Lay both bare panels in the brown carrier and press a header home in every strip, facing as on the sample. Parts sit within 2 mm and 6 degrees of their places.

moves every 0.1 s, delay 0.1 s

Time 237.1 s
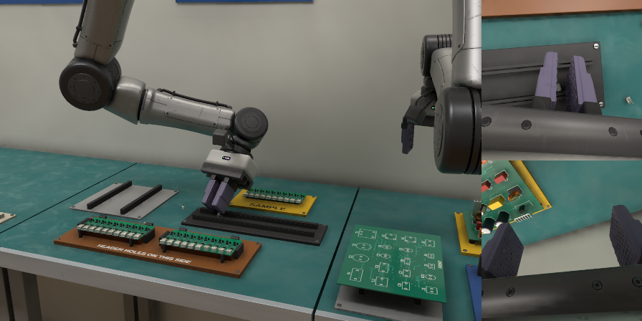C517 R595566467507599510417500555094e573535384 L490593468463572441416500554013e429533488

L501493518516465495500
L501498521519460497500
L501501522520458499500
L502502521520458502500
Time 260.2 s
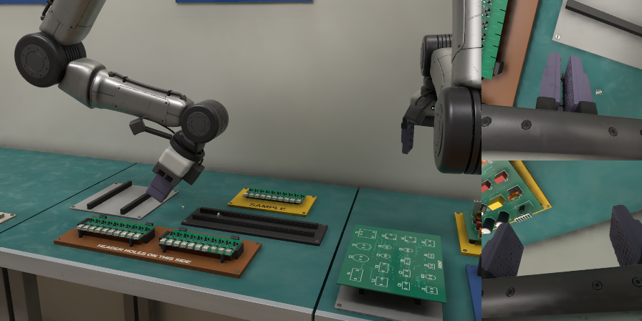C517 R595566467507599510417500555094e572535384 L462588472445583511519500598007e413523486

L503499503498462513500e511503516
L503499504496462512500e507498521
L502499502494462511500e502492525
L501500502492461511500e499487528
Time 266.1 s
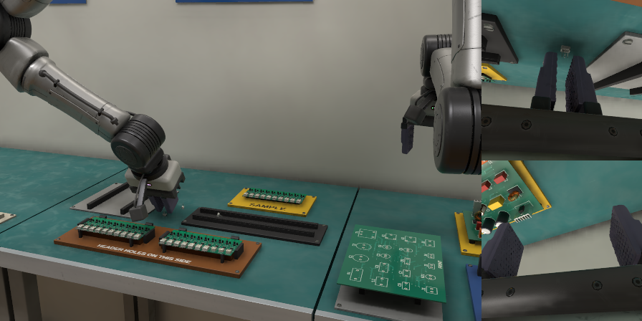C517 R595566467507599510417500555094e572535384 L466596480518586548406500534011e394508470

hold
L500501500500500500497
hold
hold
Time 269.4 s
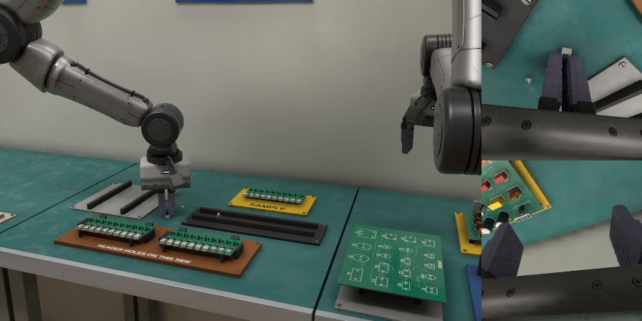C517 R595566467507599510417500555094e573535384 L466600479499600505401500483005e397511476

hold
hold
hold
hold
hold
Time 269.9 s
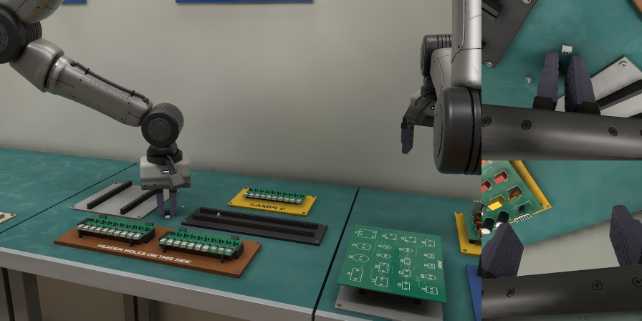C517 R595566467507599510417500555094e573535384 L466600479499600505401500483016e397510476

hold
hold
L500496500
L500491500500502500497
L500484499501509500500
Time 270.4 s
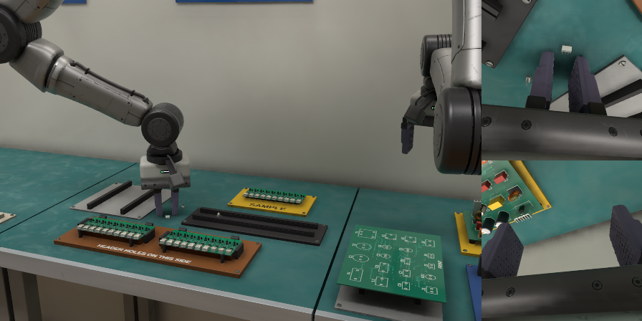C517 R595566467507599510417500555094e573535384 L466599479499600505401500483019e397510476

L500481498503519500500
L501483497504532500500
L501488496505542499500
L501493495506547498497
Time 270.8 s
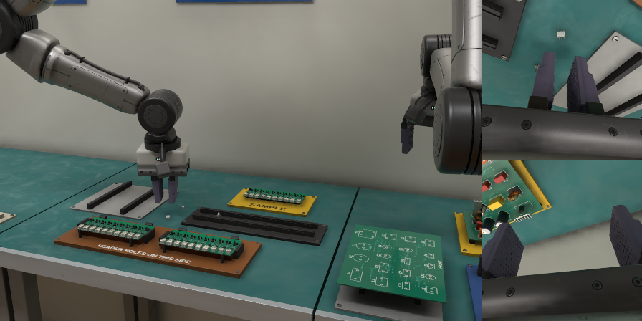C517 R595566467507599510417500555094e573535384 L466592479501600509401500511016e394506479

L500497495506548497500e496488516
L501499495505548496500
L501499496504549496500
L501499495503549495500
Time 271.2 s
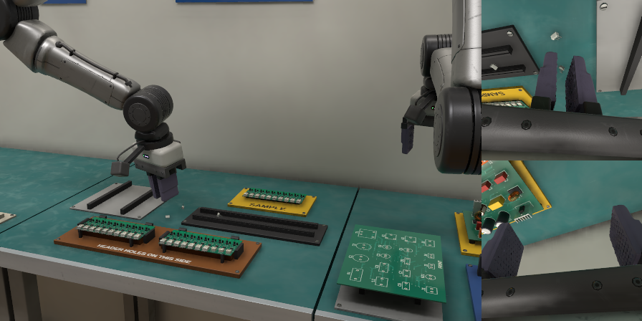C517 R595566467507599510417500555094e572535384 L467590476514598512433500574013e392501485

L501499494501549494500
L500499495500548494500
L501499495500549494500e505490526
L501499495499549494500
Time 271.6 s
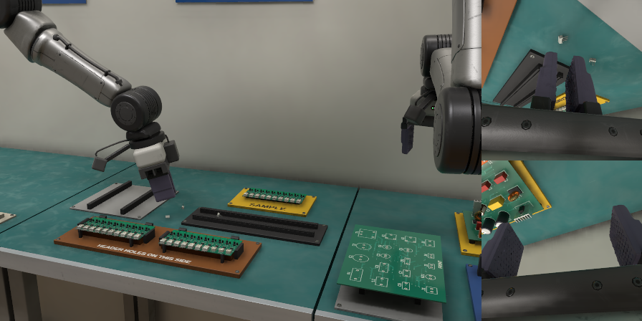C517 R595566467507599510417500555094e572535384 L467590474527596499500501600013e391496493

L501499496497549494500
L501500495496549495500
L501501495496549495500
L502504495495546496500
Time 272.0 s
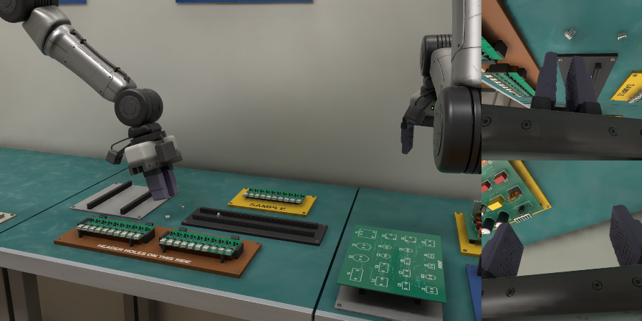C517 R595566467507599510417500555094e572535384 L467589472528594479560501580013e397494506

L501508497495540498500
L500512498497528499500e525511520
L500514498498517500500e516512508
L499511497499508500500e510509503
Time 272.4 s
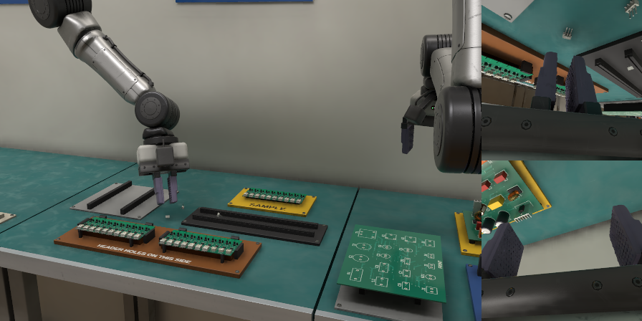C517 R595565467508599510417501555094e572535384 L468593471511591459596500526013e408497519

L501507500
L500504501
hold
hold
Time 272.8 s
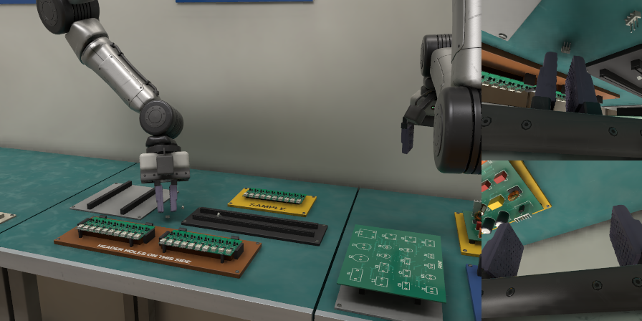C517 R595566467507599510417500555094e572535384 L467596470508590458598500519013e411499520

hold
hold
L501502500
L501505500
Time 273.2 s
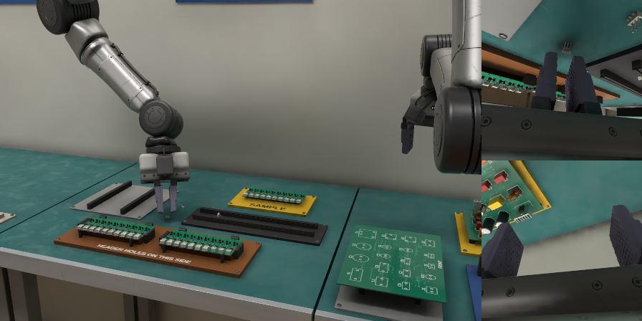C517 R595566467507599510417500555094e572535384 L467596470508590458598500520013e411499520

L501505501
L500503501
L500501500
hold
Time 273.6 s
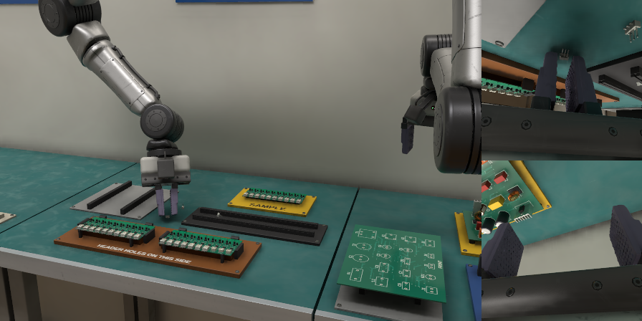C517 R595566467507599510417500555094e573535384 L468598470508590458598500520013e412500520

hold
L500500500499500500497
hold
hold
hold
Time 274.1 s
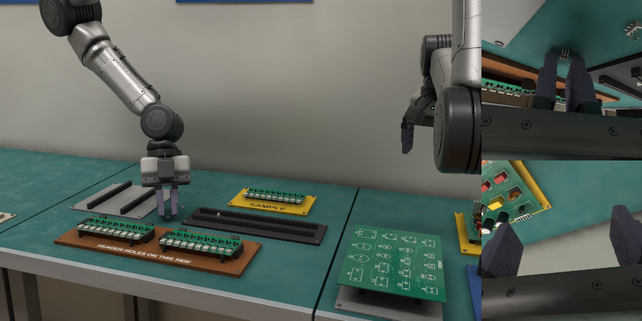C517 R595566467507599510417500555094e572535384 L468598470508590457598500520013e412500520

L500500500500500500497
hold
hold
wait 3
L500497500
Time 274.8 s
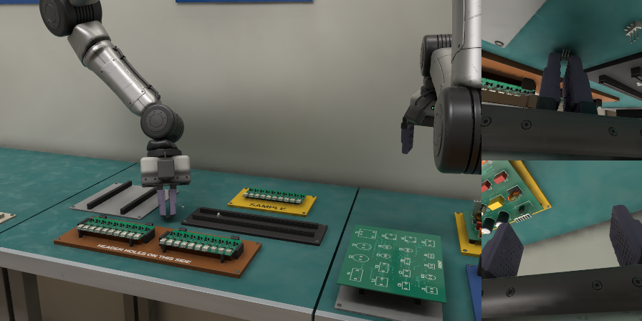C517 R595566467507599510417500555094e572535384 L468598470508590457598500520008e412500520

L500493500501499500500
L501488498501496500500
L503484495501490501500
L507483489503479501500
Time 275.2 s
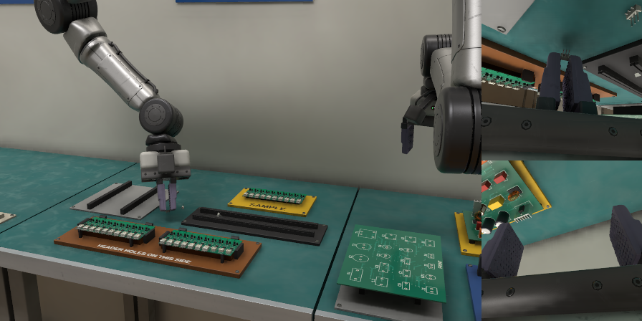C517 R595566467507599510417500555094e573535384 L468595470510590458598500522008e410499519

L511485482505468502500
L513491477506460504500
L515496477506456505500
L516499477506455506500
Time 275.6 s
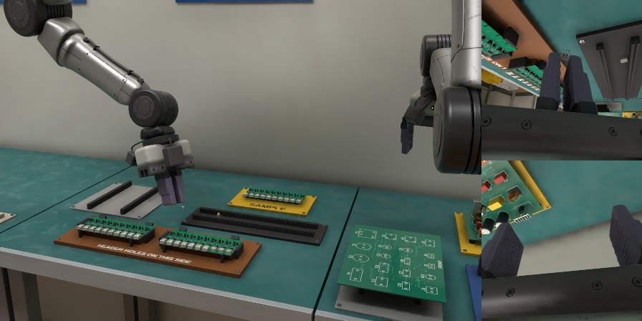C517 R595566467507599510417500555094e573535384 L473589462523594474574501567008e401500506

L516500476505455506500
L516501476503454507500
L516501476502454507500e508526454
L516501477501455507500
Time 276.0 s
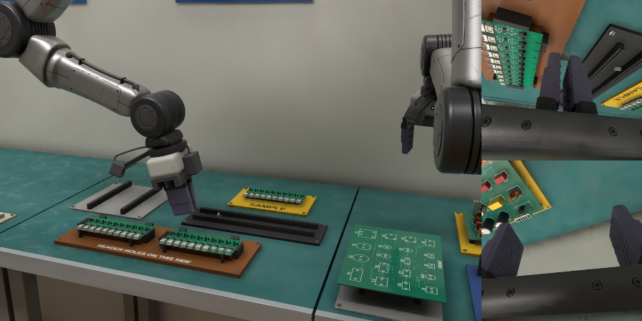C517 R595566467507599510417500555094e573535384 L480589452523597496515501599008e399510485

L515501477499455508500
L515501476497455508500
L515501476497455507500
L515502476496455506500e519513454
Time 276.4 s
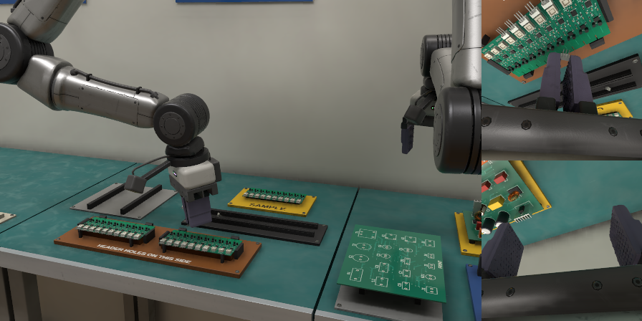C517 R595566467507599510417500555094e572535384 L487589442511599505449501586008e405520464

L514503477495457505500
L513504482495465504500
L509505486496473502500
L505506492498483501500
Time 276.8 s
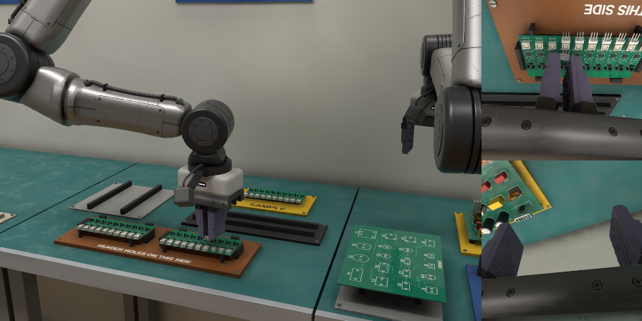C517 R595566467507599510417500555094e572535384 L492591433501600502410500544008e413524445

L502507496499491501500
L502506498
L501504500
L500502501
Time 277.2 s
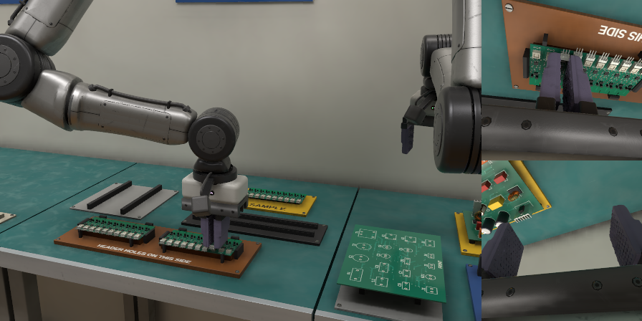C517 R595566467507599510417500555094e572535384 L494593431500600500405500532008e415525440

hold
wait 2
L500501499
hold
hold
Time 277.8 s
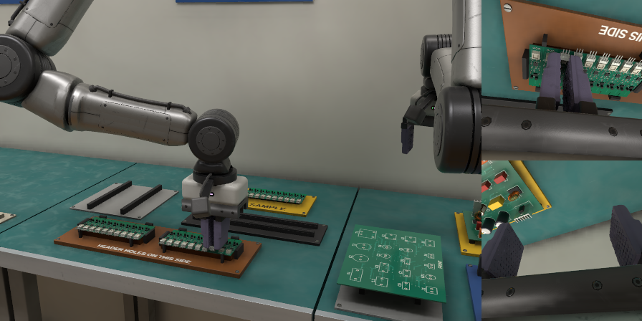C517 R595566467507599510417500555094e572535384 L493594431500600500406500533008e416525440

L501500500500500500505
hold
hold
hold
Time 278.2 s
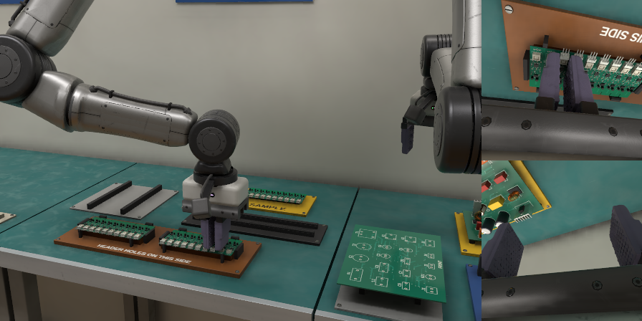C517 R595566467507599510417500555094e572535384 L494594431500600500406500533009e416525440

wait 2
L500499500
L499497500
L495498500
L492500501499501499500
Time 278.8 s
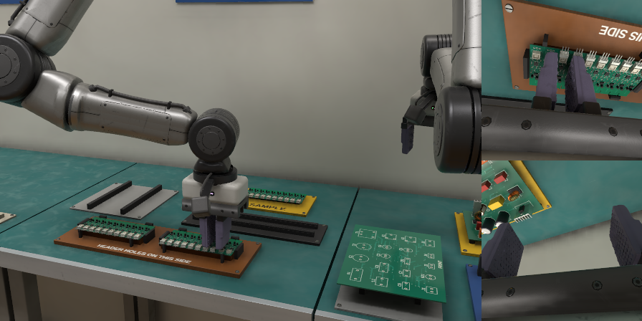C517 R595566467507599510417500555094e572535384 L493593431500600500406500533013e415525440

L494502501
L498503501
L500506500
L501508500
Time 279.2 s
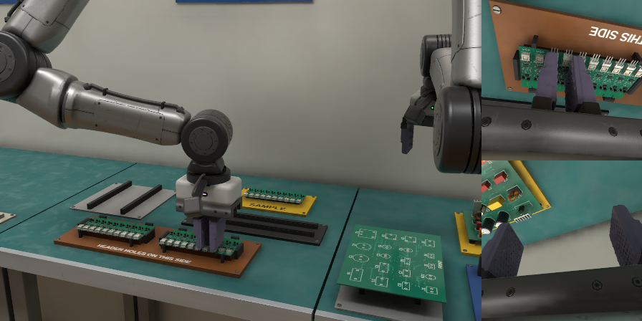C517 R595566467507599510417500555094e572535384 L491594431501600499406501534012e413524441

L500508500
L500508500e502503504
hold
hold
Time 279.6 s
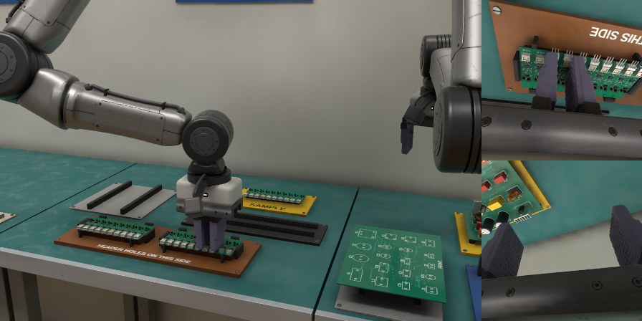C517 R595566467507599510417500555094e572535384 L491594431500600499406500534013e414524442

hold
L500501501
L499494504499502500509
L495490512496507501500
L491490522493513503500
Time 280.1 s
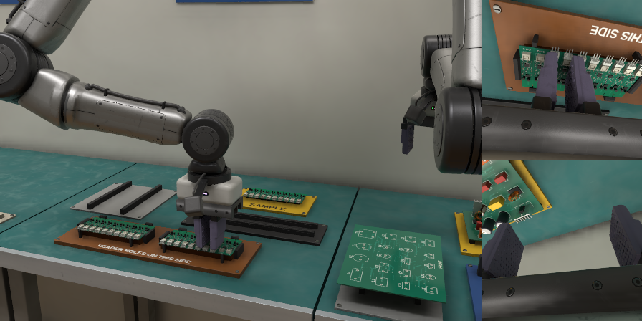C517 R595566467507599510417500555094e573535384 L491593432500600499406501535013e413524443

L486493537489521506500
L482495549486529510500
L478496556485533513500
L477496558485535516500
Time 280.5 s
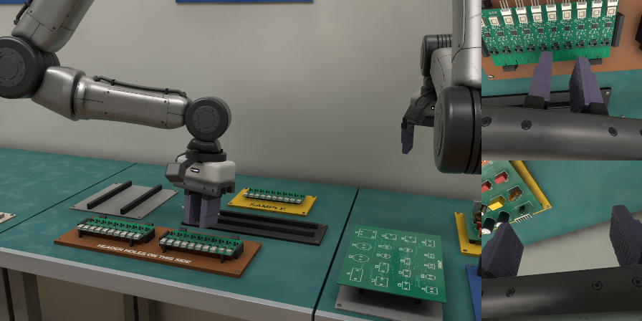C517 R595566467507599510417500555094e573535384 L486590443492599487417500556022e411525460

L476497560487536519500e517505558
L477498561489536520500
L479502556493533519500
L482506546496528517500
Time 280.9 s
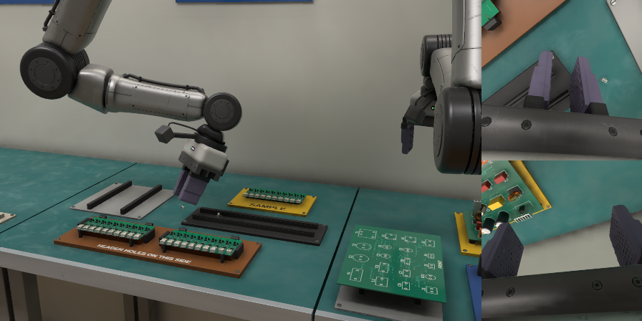C517 R595566467507599510417500555094e572535384 L475589472455587482463500593022e417527484

L488510528498518512500
L495512514499508506500
L499511504500503502500
L499508501
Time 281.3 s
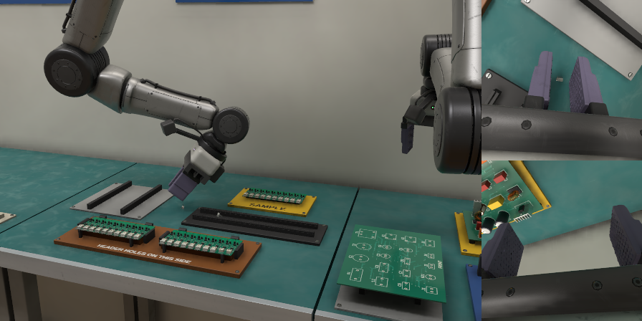C517 R595565467507599510417500555094e572535384 L470592486436577494491501600022e423527493

hold
hold
hold
L501502499500499500490
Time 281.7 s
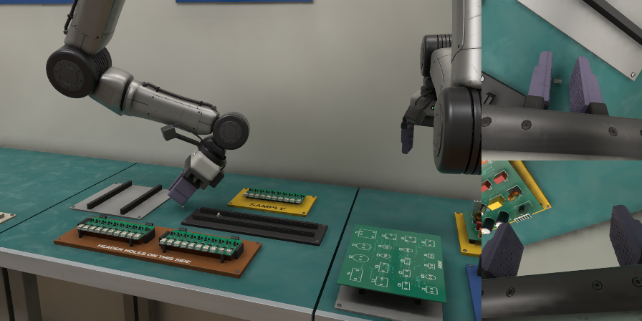C517 R595566467507599510417500555094e573535384 L469594486436577494492500600022e423528493

L501504500
L501505500
L501503500
L501502500
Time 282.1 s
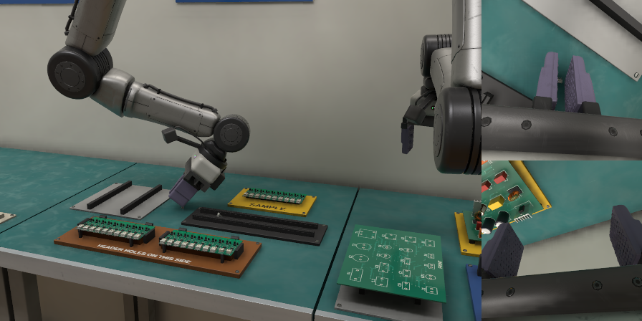C517 R595566467507599510417500555094e572535384 L470596486436576494491500600012e424528493

hold
hold
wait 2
L499499500500499500497
hold
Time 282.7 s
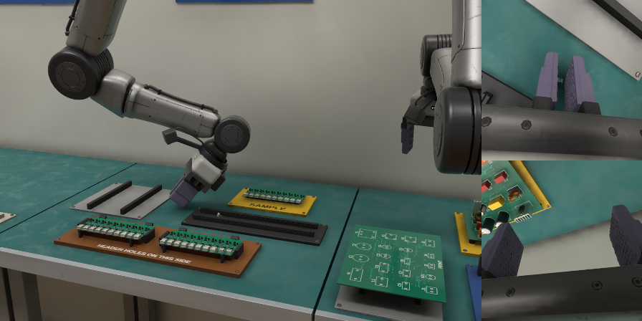C517 R595566467507599510417500555094e572535384 L470596486436577494491500600012e424528493

hold
hold
L500500500500500500497
hold
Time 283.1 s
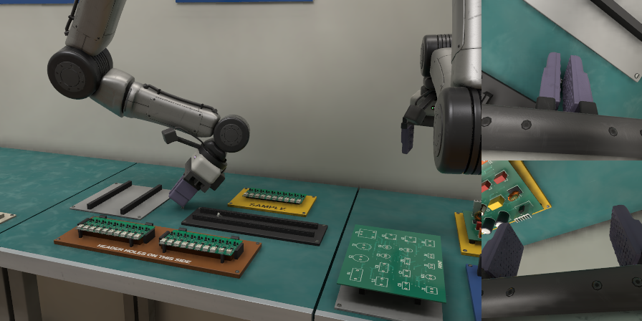C517 R595566467507599510417500555094e572535384 L470596486436577493490500600005e424528493

hold
hold
hold
L500500500500500500509
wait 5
